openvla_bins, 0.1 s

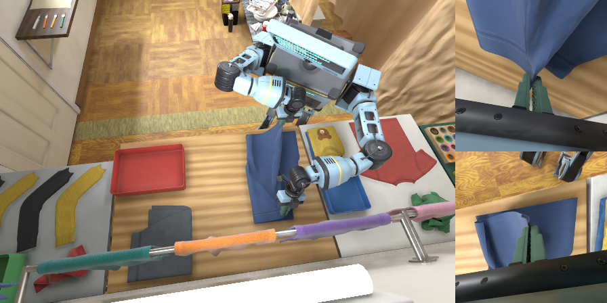R 278 -146 1102, -8 38 92, 99 -9 12, 2. L 252 272 966, -15 82 56, 96 -2 28, 6. Base. Camera 1835, 2 -43 -90

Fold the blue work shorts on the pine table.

133 131 134 128 127 129 0 129 129 130 127 124 130 15 128 128 128
